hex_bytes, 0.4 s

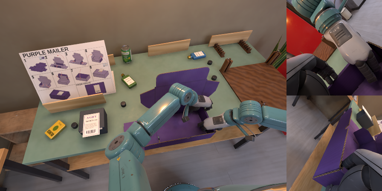R 292 696 297, 12 98 16, -99 11 7, 5, tips 14 41 123, 19 58 124, 3 63 123. L 242 628 368, 8 98 18, -98 11 -17, 52, tips 15 -14 124, 21 -82 125, 4 -80 125. Base. Camera 1517, -3 81 59, 100 4 0

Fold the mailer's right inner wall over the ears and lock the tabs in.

80580C8199457A97C9FFF8008008008008008008008008008008008008008008007D08008008007F880D80A80C7FE800800800800
